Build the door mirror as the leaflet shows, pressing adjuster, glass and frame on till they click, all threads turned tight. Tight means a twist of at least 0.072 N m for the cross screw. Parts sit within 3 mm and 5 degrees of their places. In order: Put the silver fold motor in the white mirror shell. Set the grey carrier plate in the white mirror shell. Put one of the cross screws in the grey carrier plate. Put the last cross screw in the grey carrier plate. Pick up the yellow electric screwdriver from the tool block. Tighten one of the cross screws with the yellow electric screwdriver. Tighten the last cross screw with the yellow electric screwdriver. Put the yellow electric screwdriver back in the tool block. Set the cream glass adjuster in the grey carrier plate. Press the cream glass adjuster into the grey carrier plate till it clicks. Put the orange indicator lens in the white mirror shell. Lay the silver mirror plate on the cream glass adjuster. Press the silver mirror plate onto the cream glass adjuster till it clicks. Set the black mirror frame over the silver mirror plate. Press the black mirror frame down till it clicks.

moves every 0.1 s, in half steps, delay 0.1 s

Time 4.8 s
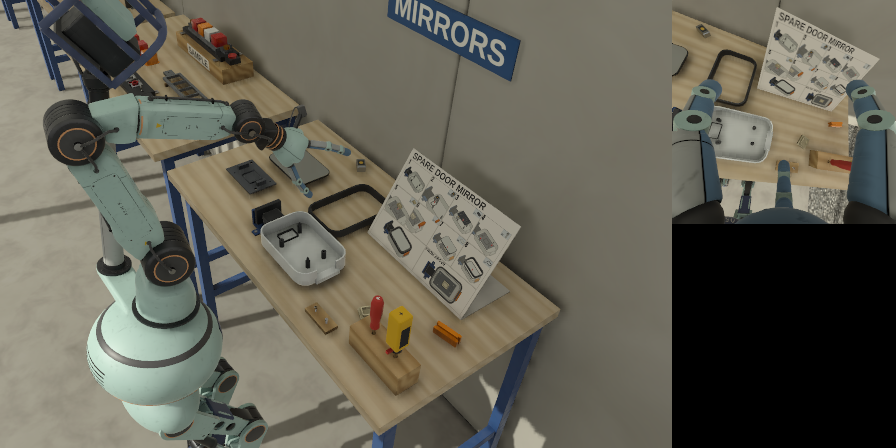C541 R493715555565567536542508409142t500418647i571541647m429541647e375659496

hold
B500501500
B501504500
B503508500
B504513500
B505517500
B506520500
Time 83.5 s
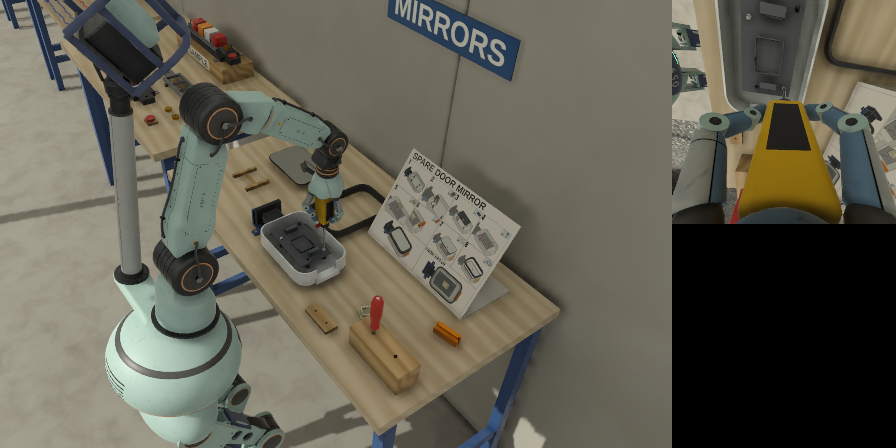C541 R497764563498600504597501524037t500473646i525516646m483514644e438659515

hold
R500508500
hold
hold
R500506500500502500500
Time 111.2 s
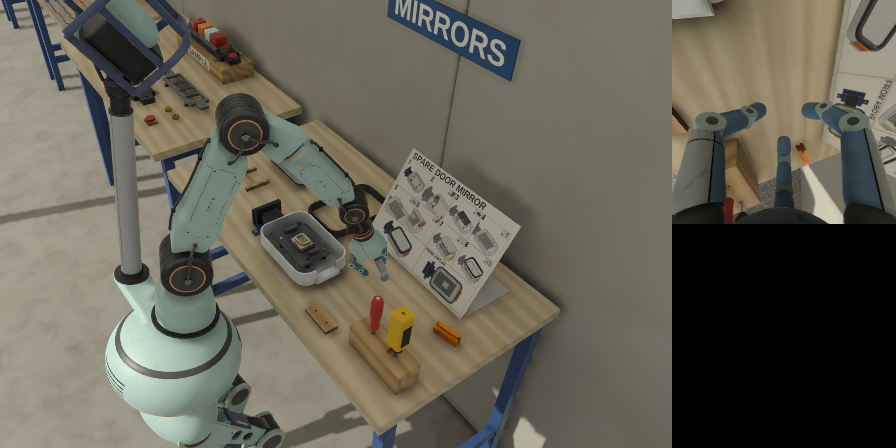C541 R535785530530595509595470501047t500468647i527516646m473516647e456664513

R597514427479454508500
R597516429482454514500
R597520429486452518500
R595524431487452523500
R588528436489456523500
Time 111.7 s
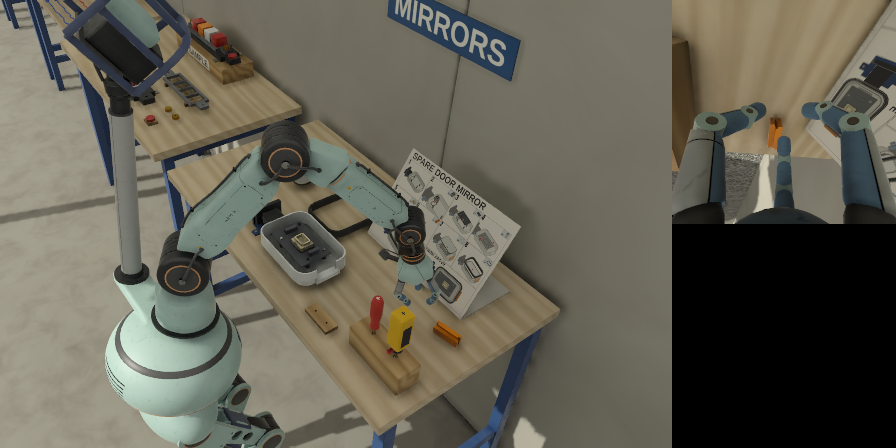C541 R561789511518598504587482547047t500468647i527516646m473516647e478679508

R579530445491462521500
R555530460494472513500
R531530480497484506500
R511518491
R502508498
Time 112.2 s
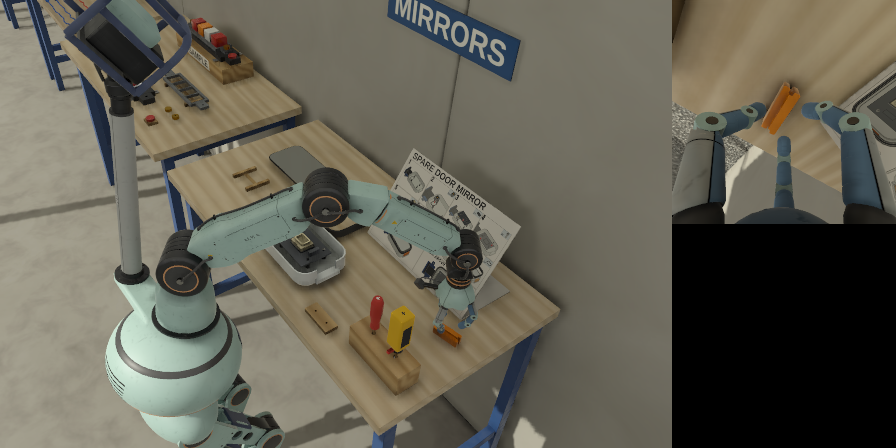C541 R578797498500600500569500572047t500468647i527516646m473516647e498702502

hold
R502500500500500500500
hold
hold
R500500502
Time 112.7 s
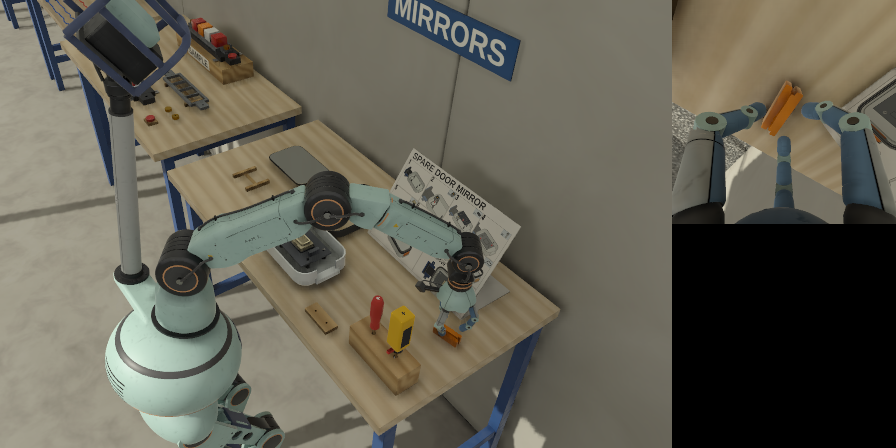C541 R579798498500600500569500572047t500468647i527516646m473516647e498703502

hold
hold
R500506498
R500510498
R500516500
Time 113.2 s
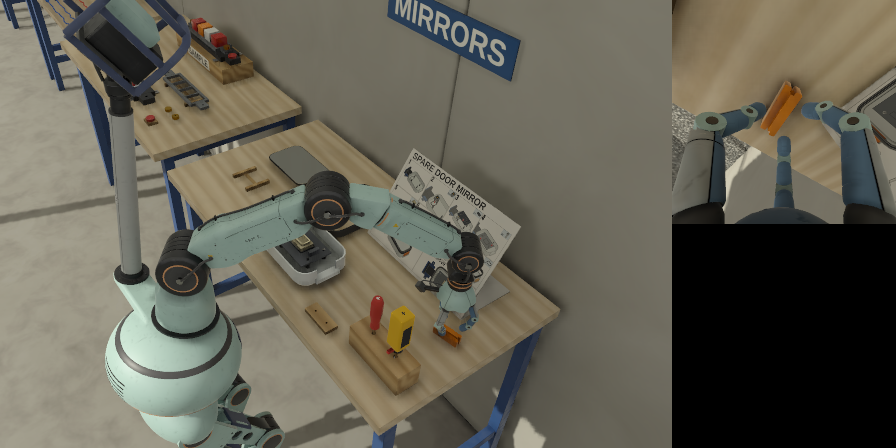C541 R579799498500600500569500572047t500468647i527516646m473516647e499703502

R500518500
R502520500
R502518500
R500514500
R500510500
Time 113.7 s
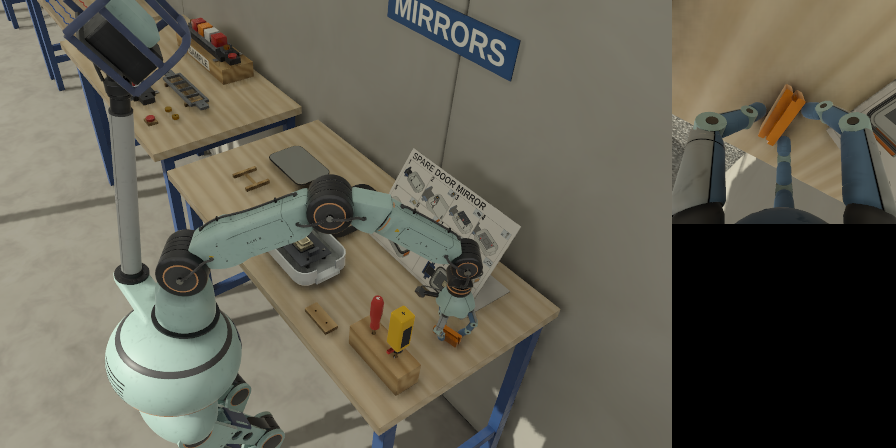C541 R579804498500600500569500572047t500468647i527516646m473516647e500705502

R500508500
R500506500
hold
hold
hold
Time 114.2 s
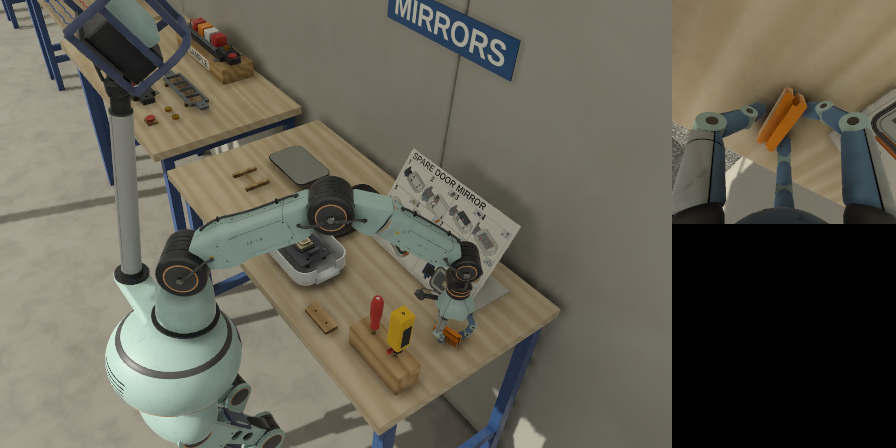C541 R579806498500600500569500572047t500468647i527516646m473516647e500706502

Rt500512500i490494500m511494500
hold
Rt500513500i490494500m511494500
Rt500502500i489493500m503498500
Rt500505498i497497498m504496498
Rt500508496i494494496m507493496
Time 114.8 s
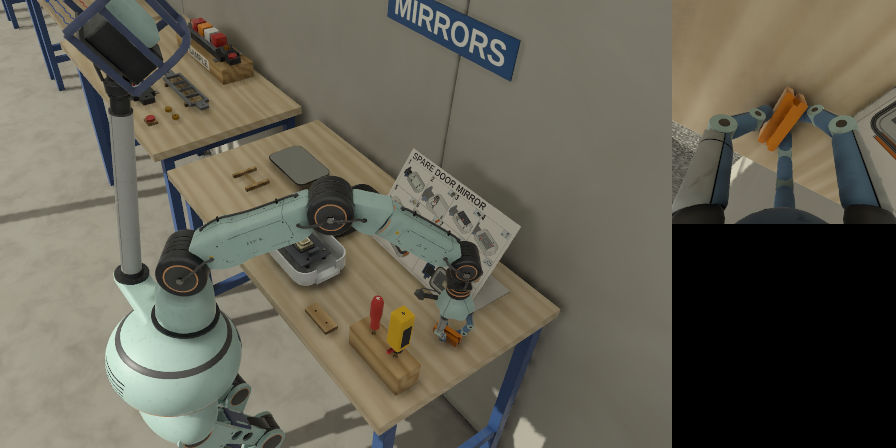C541 R579805498500600500569500572029t500476648i518512648m481513648e500706502

Rt500513494i492493493m511491493
hold
Rt500511495i493493495m508492495
Ri493494496m508493496
hold
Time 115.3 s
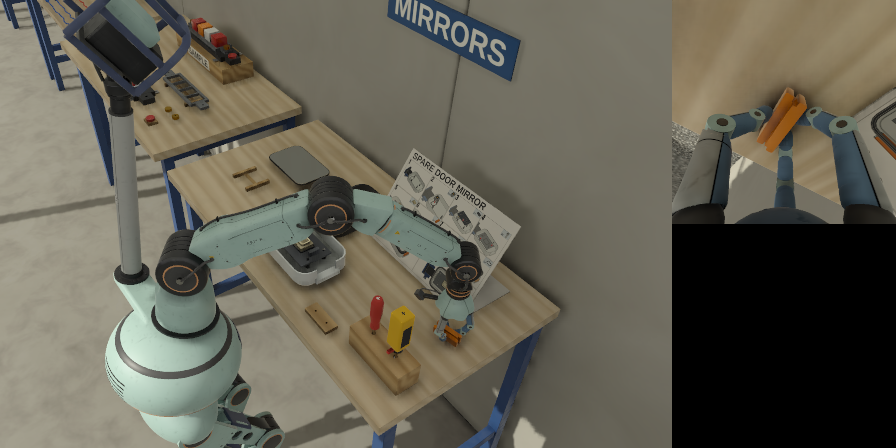C541 R579806498500600500569500572025t500477647i515511645m485511645e500706502

hold
R498486500
R494472503500504498500
R476462513501514492500
R455458525504528486500
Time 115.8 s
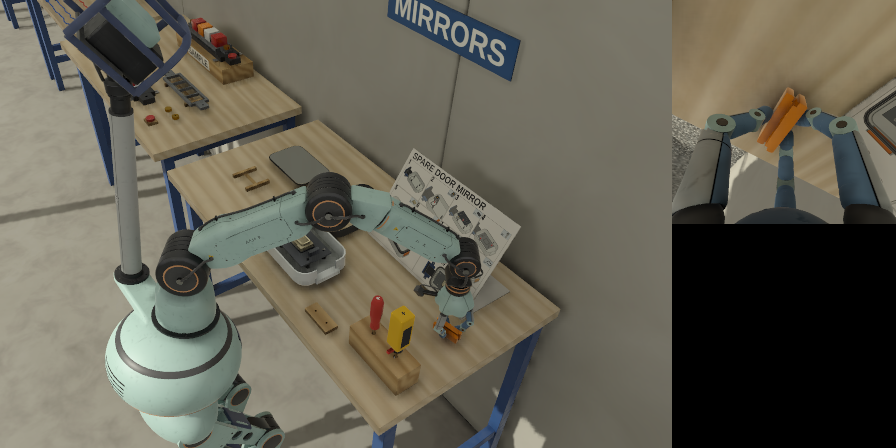C541 R578802499502600500571499571024t500477647i514512645m486512645e499704502

R435454539507540479500
R418458549509550475500
R407462551511556477500
R403466555517558480500i495493497m505492496
R401472557520560486500
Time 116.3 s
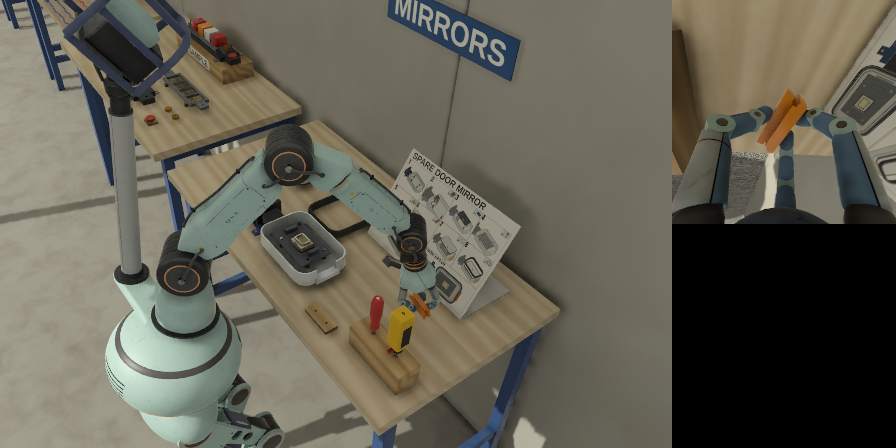C541 R558790510523597503591477533024t500477647i514512645m486512645e478678508

R396476558523562493500
R396482560524562503500
R398484560523562511500
R400486561520562519500
R402486559517562524500
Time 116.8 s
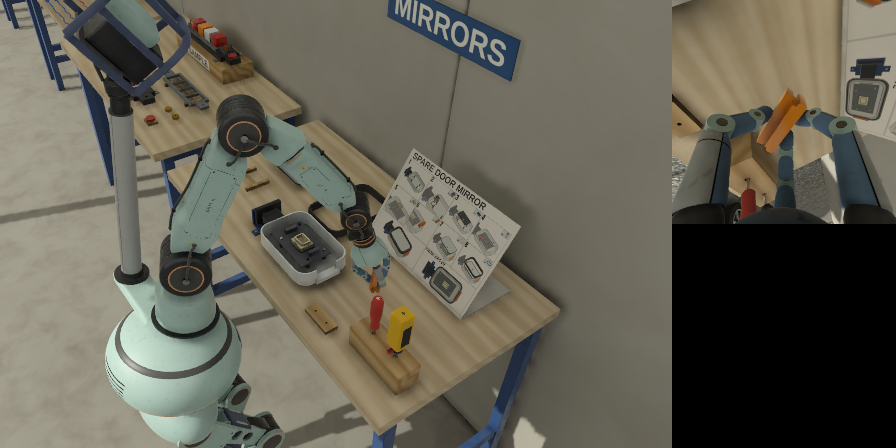C541 R530784526528596507593475472024t500477647i514512645m486512645e454663512

R409488556513558530500
R417490553508554533500
R428494546504548533500
R437500541502542531500
R450510530501532524500i496492497m505491497
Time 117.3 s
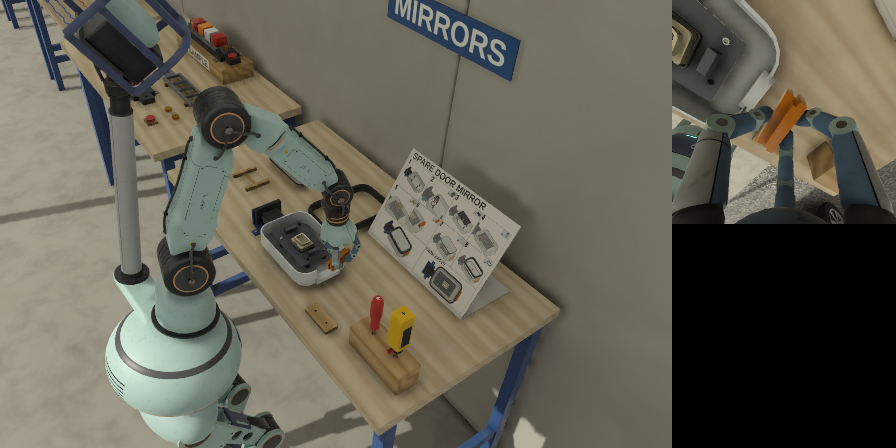C541 R506782540506600506569500428024t500477647i514512645m486512645e444660514

R467520520500522516500
R485518510499512510500
R496512503
R500506500
R500504500
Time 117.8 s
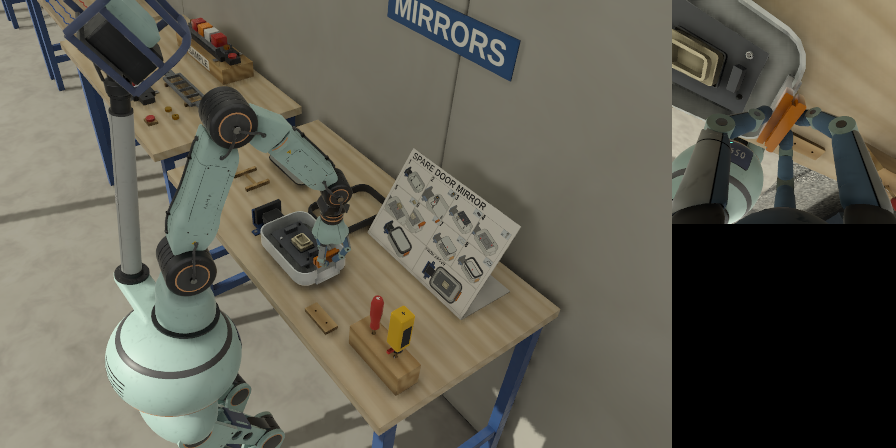C541 R500786544496600505558507419024t500477647i515511645m486511645e447661516

hold
hold
hold
R500502500502500500500
R500504500
R500506500502500500500
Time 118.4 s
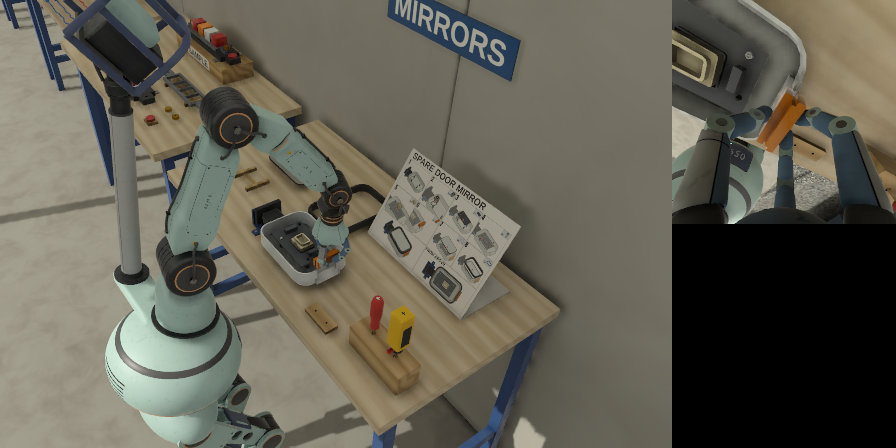C541 R500786544496600506558508419024t500477647i515511645m486511645e447661516

R500510500504500500500
R500510500
R500510500m504491497
R500510500
R500510500
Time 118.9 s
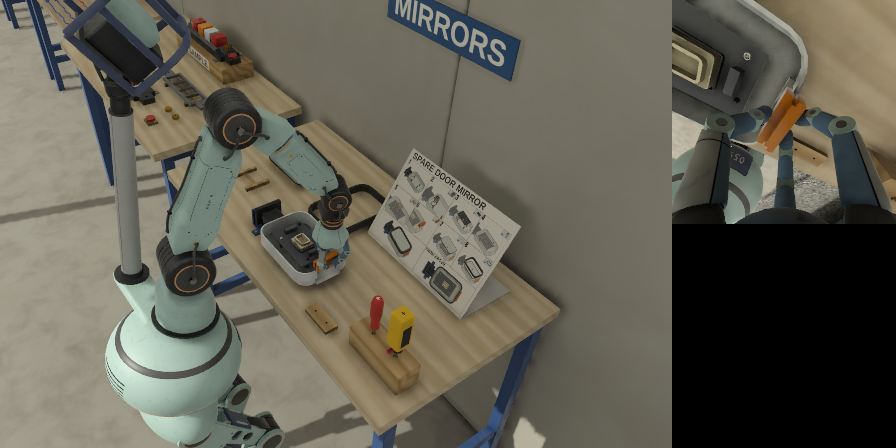C541 R500789544495600508558509419024t500477647i515511645m486511645e449662517

R500510500t500511496i494494497m507494496
R500510500
R500510500
R500510500
R500512500
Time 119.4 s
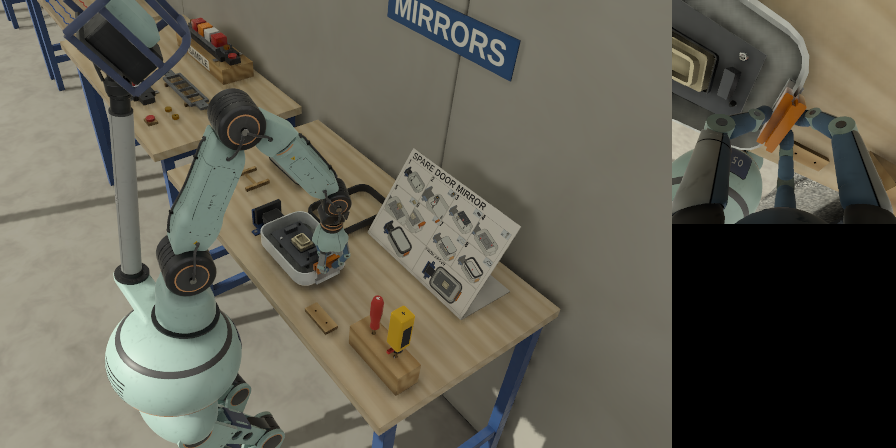C541 R500792544495600508558509419023t500477647i514511645m487512645e451663517

R500510500
R500510500m505493497
R500510500
R500510500
R500510500
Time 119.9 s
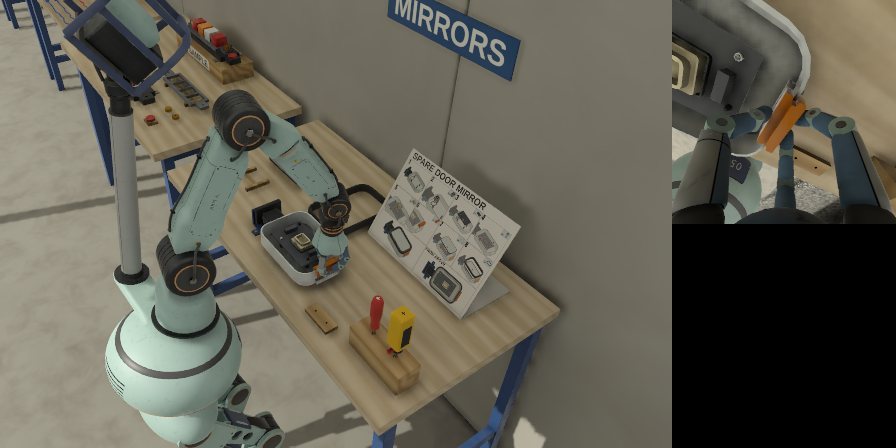C541 R500795544495600508558509419023t500477647i514511645m487511645e453664518

R500512500
R500512500
R500508500
hold
hold
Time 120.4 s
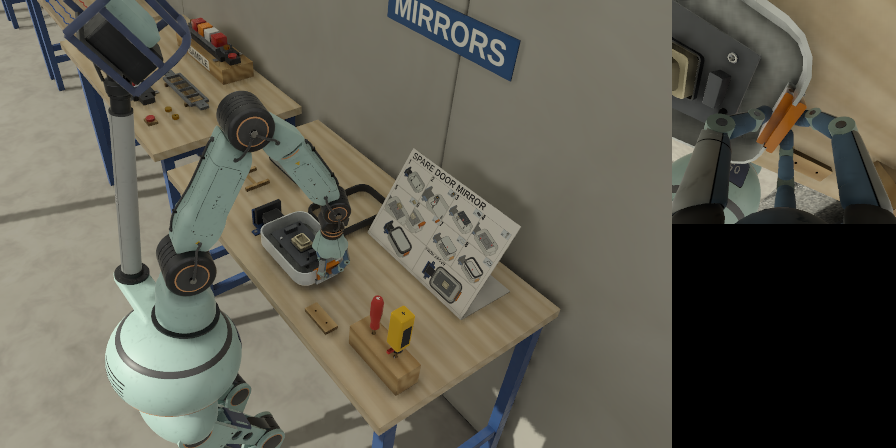C541 R500797544495600508558509419023t500477647i514511645m487511645e455665519

Rt500508497i496495498m503494498
Rt500503499i499498499m501498499
R500498500t500499500i501501500m499501500
Rt500497500i503502500m497502500
Rt500495500i505502500m495502500
Rt500494499i509503501m490503501
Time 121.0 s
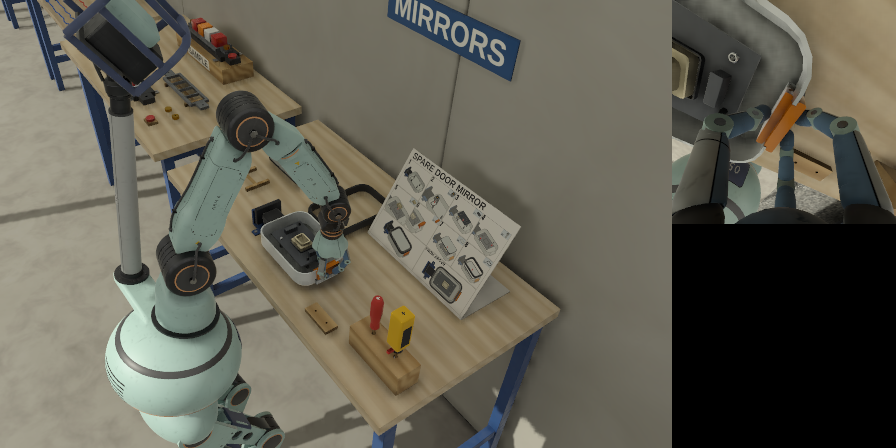C541 R500797544495600508558509419028t500474647i516513645m485513645e455665519

Rt500497499
Ri506501501m493501501
hold
Ri502500501
R500492500
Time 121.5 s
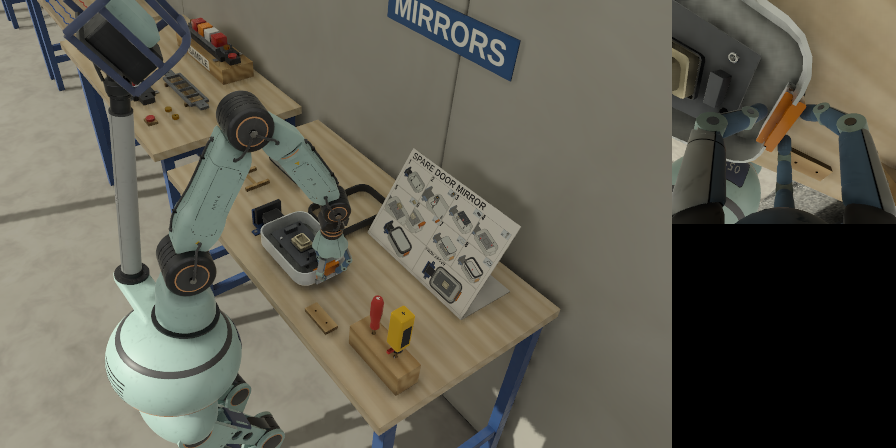C541 R500797544495600508558509419042t500470646i524515646m476515646e455665519

R500460500
R500434500
R500452500
R500484500
hold
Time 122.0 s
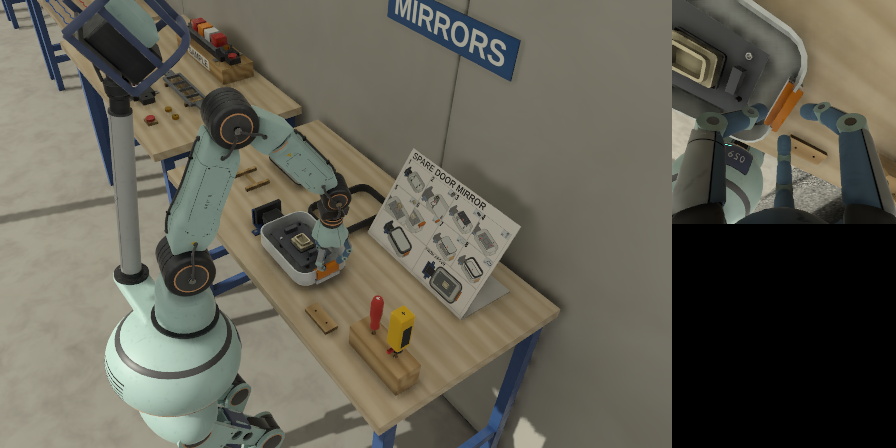C541 R499787544496600508558509419043t500470646i525515647m475515646e448662516

hold
R502480516502500496500t500494501i506503500m493503501
R503460539505502491500t500482501i516509500m483509501
R505460573509502479500t500471500i526515500m474515500
R510470604512502471500t500464500i532518500m468519500
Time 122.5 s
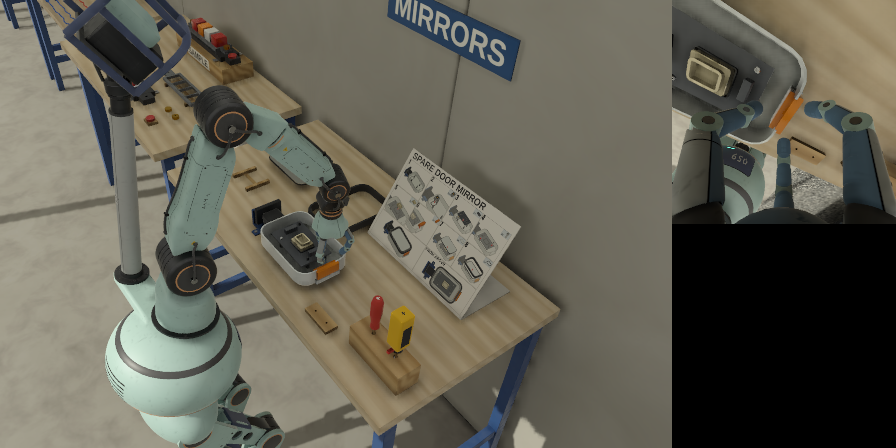C541 R500782550501599511557508419063t500460647i533520647m466519647e444660515

R512480620513500471500t500462498i535520498m466520498
R514488622513500477500t500464492i535520490m465520490
R513496624512500485500t500474491
R513504624509500493500t500488494m486508492
R514516622504500500500t500494496
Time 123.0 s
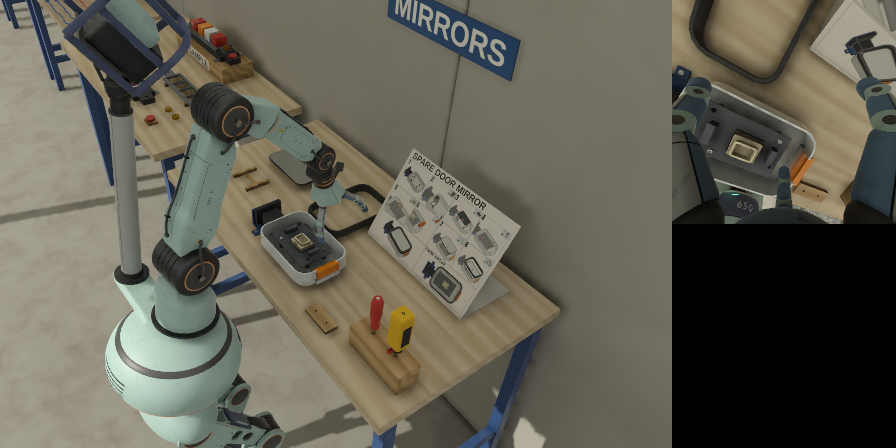C541 R504778583521596521558505419142t500408640i579546640m421546640e443661522

R516528623497500508500t500497498
R516538623490498513500
R516544617486498516500
R513546608484500518500
R512546598482500516500
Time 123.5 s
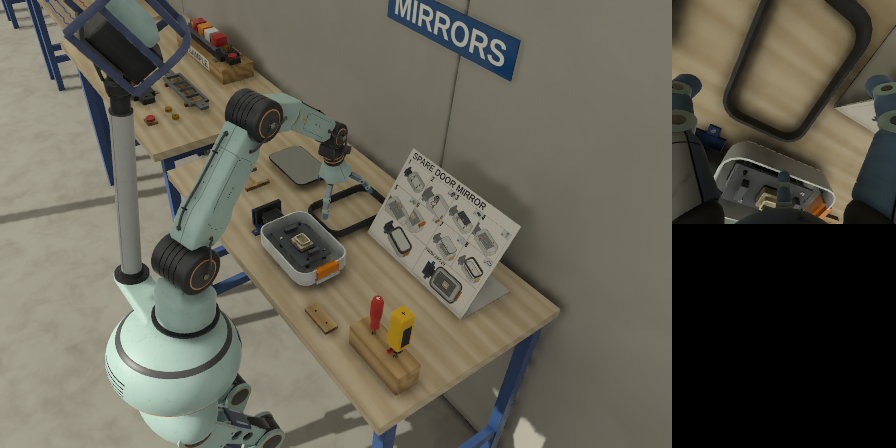C541 R507786615510599512558504419142t500404638i582548638m417548638e456677545

R511538578486500514500
R507530557489500511500
R506518533493500505500
R502508516498500502500
R499502506
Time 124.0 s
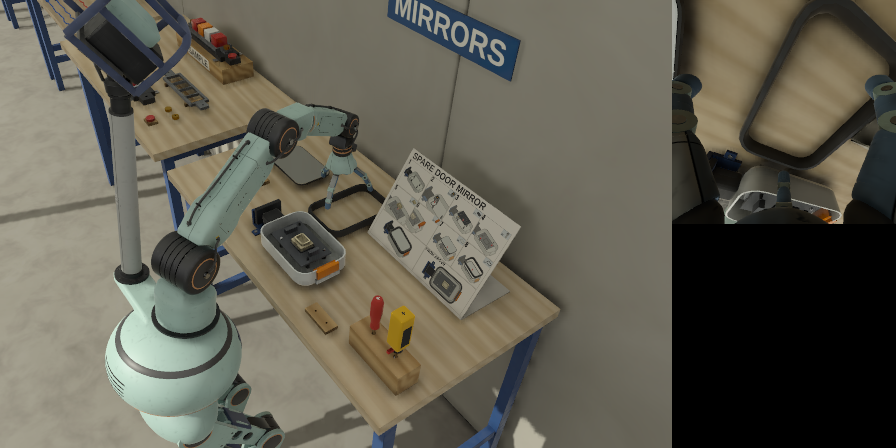C541 R509795631500600500558500418142t500404638i582548638m417548638e464700563

hold
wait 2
B500501500
B500504500
B500508500
R500500502 B500513500
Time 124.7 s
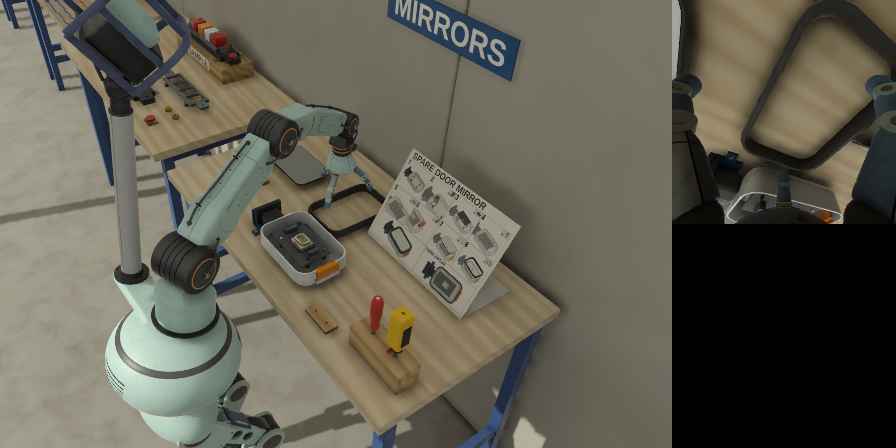C541 R508795632500600500558500418142t500404638i582548638m417548638e464701564

B501518500
B501521500
B501525500
B501528500
B501531500
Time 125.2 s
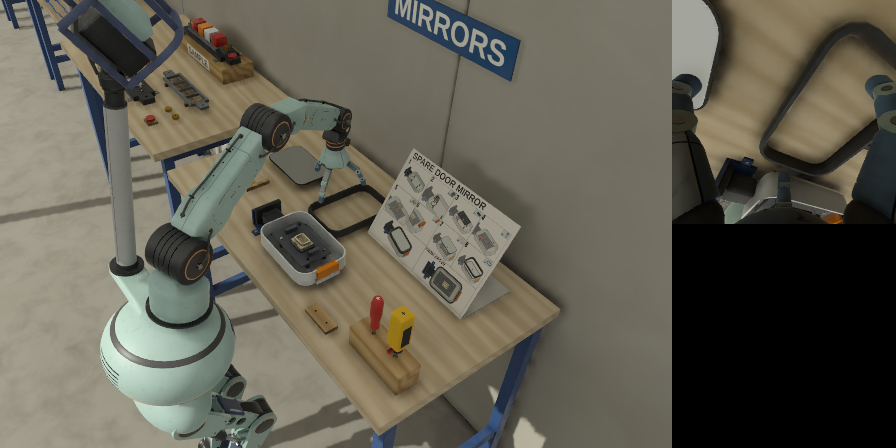C541 R503795640500600500558500418142t500404638i582548638m417548638e458701573

B501533500
B501535500
B501536500
B501537500
B501537500
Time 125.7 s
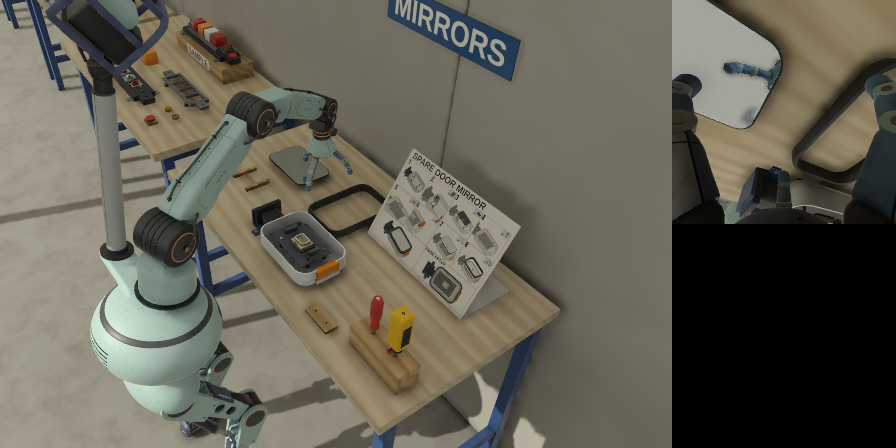C541 R492795655500600500558500418142t500404638i582548638m417548638e447701588

B501537500
B501537500
B501535500
B501533500
B501531500
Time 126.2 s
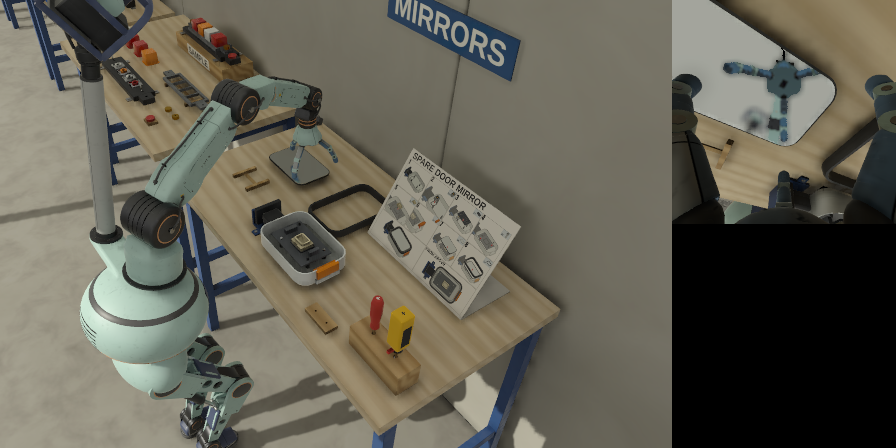C541 R480795672500600500558500418142t500404638i582548638m417548638e435701604

B501529500
B501525500
B501521500
B501517500
B501513500
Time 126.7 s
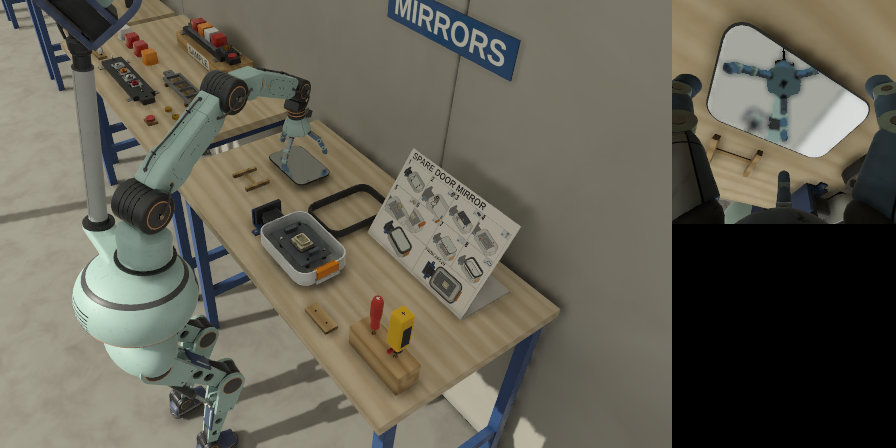C541 R471795684500600500558500418142t500404638i582548638m417548638e426701616

B500509500
hold
hold
hold
hold
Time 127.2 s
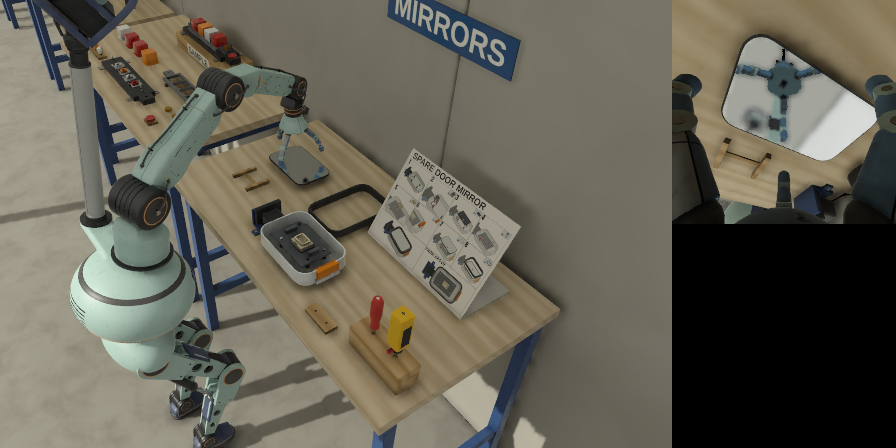C541 R468795687500600500558500418142t500404638i582548638m417548638e424701619

hold
hold
hold
R500514500
R500526502
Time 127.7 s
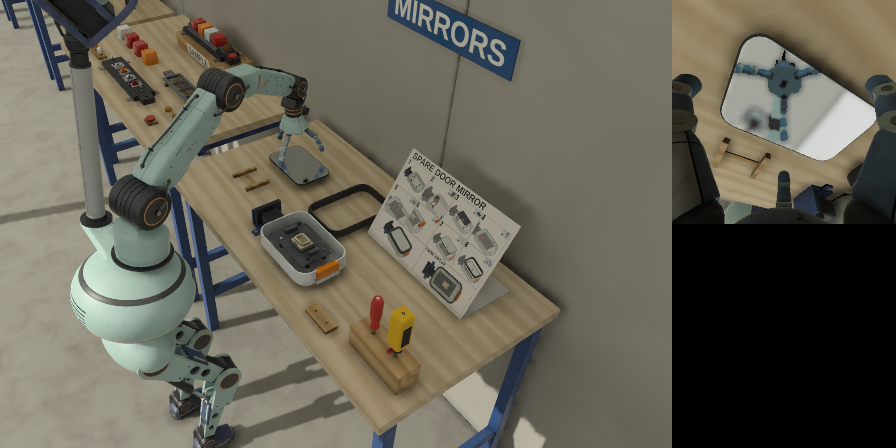C541 R469795687500600500558500418142t500404638i582548638m417548638e424701619

R500528502
R500520502
R500512500
R500506500
hold
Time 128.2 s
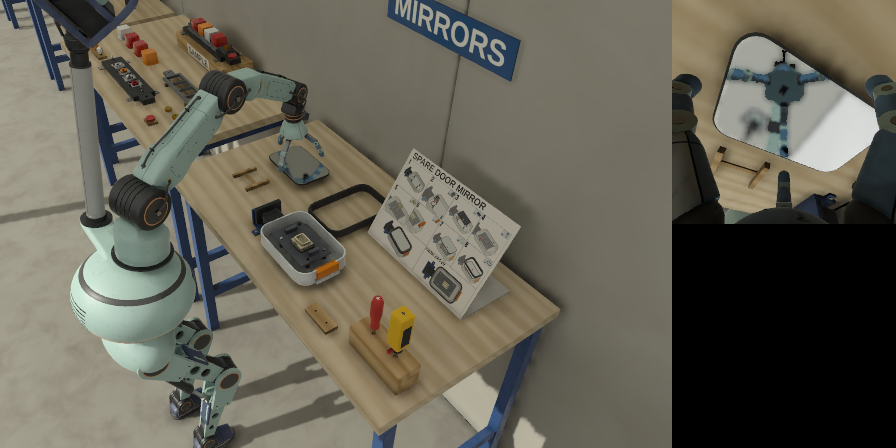C541 R469800687500600500558500418142t500404638i582548638m417548638e425704620

hold
hold
R500510498500498500500
R500522498500496500500
R500522498
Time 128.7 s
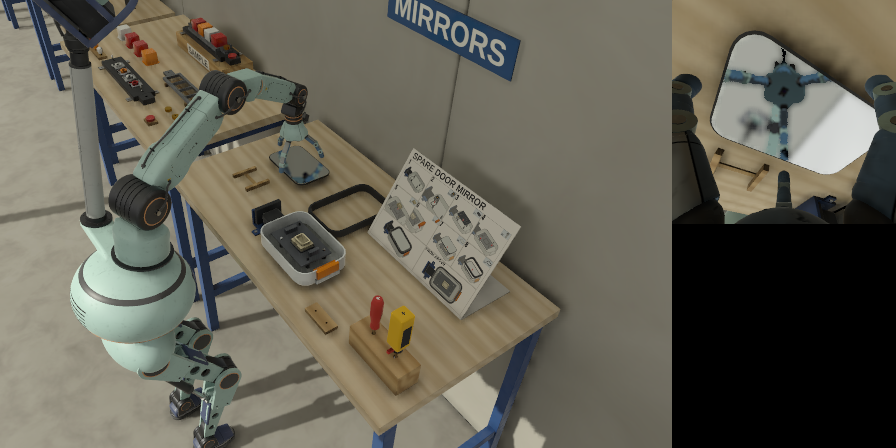C541 R469802687500600500559500419142t500404638i582548638m417548638e425704621

R500516500
R498508500
hold
R500500500
hold
Rt500508505i496498503m505497504
Rt500514509i491495507m510494508
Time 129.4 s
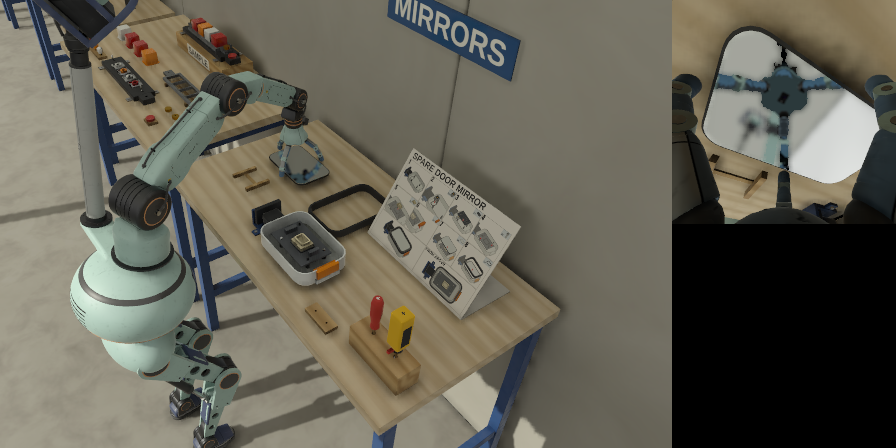C541 R468805687500600500559500419142t500404638i582548638m417548638e425706621

Rt500514508i491495507m510494507
Rt500510505i491495507m511494506
Rt500497498i500499500m502499501
Rt500510503i482489507m520488507
Rt500526506i461477508m540477508
Rt500540506i446470505m555469504
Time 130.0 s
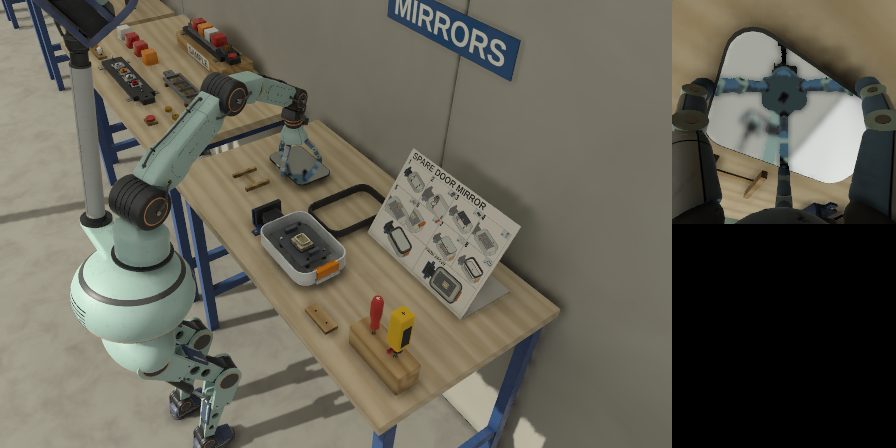C541 R469805687500600500559500419142t500414644i577544643m425543644e425705621

Ri446472505m554471504
Rt500535505i446475504m555474503
Ri444476503m556476502
hold
Rm556477503
R502502498
R502490498i443476504m557478503
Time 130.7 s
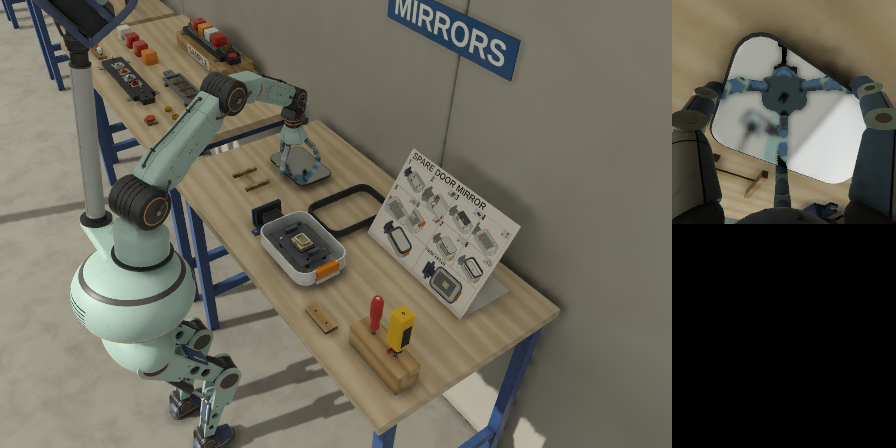C541 R468805687500600501559501419142t500422647i575539644m427538645e425705621

R500474496
R501450488502500498500
R501432474505500495500t500530503i442476503m558477502
R503424442512500487500
R503430408516500482500
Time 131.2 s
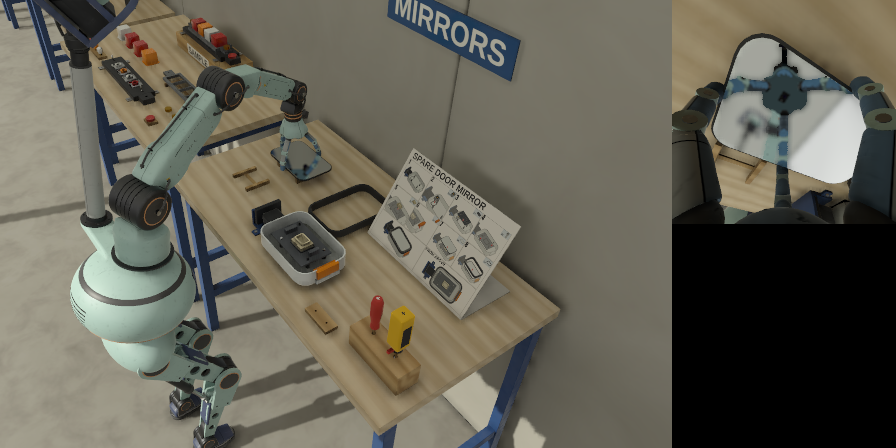C541 R469795684502600503559501419142t500423647i575540644m427539645e424697617

R503440388519500480500t500528504i443477504m559477502
R502452383519500480500
R502464379514502484500m559478502
R504472380508502487500
R507478378503502488500t500527503i442478503m559479502
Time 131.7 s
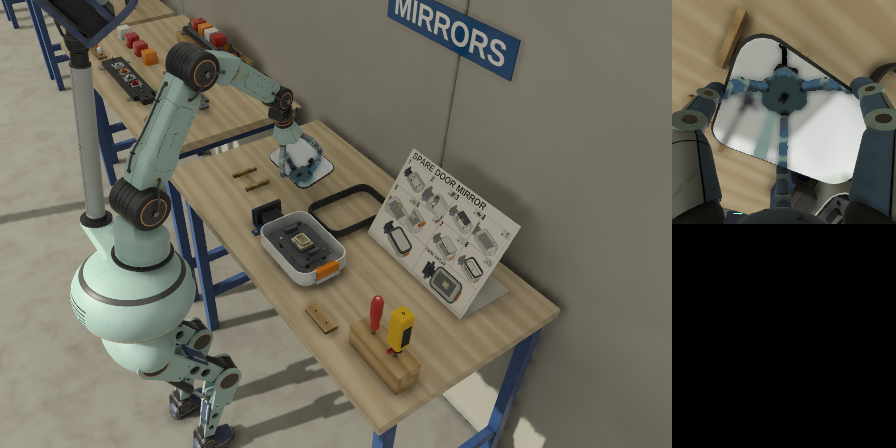C541 R471780656519596520559505420142t500423647i575541644m427539645e412670590

R505484378499502492500
R505490378492502497500
R507494378490502503500t500526503m559480502
R509500378487502509500
R509504376484500512500t501525503i442479503
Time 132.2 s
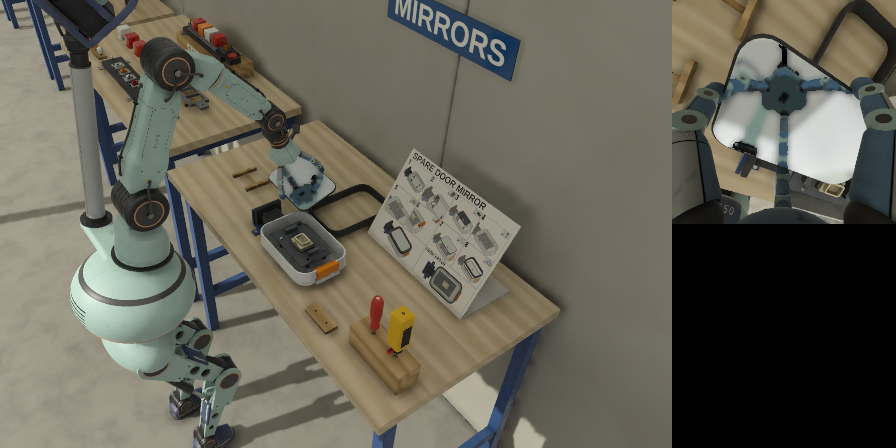C541 R473776622525595519558501419142t500424647i575541644m427539645e403660573

R511510378484500518500
R511514378483502522500t501524504m560481502
R509520388483502522500
R508524400485500522500
R507530426488500519500t501523504i441480504m560481502
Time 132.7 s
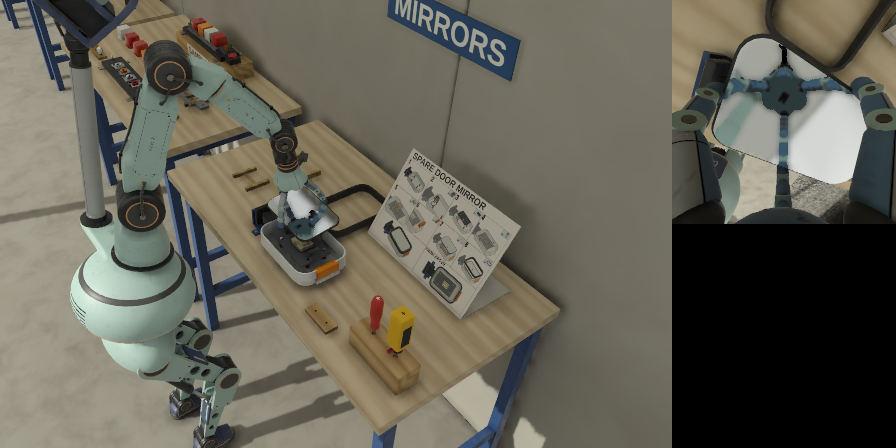C541 R475780589510599507558500418142t500423647i575541644m427540645e406660568

R506532452491500511500
R503524478
R501514494498500502500t501522504m561482502
R500506500t501522503i440480503
hold
